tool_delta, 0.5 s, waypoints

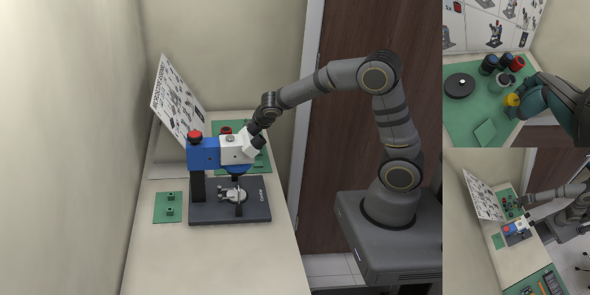R 86 724 1068, 0 100 -6, -36 6 93, 14, tips 13 20 104, 13 57 105, 5 37 54. Base. Camera 1597, -1 57 82, 100 2 0

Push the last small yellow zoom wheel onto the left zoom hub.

R538445375541523460486t502515496i502486496m500501498 B500500500
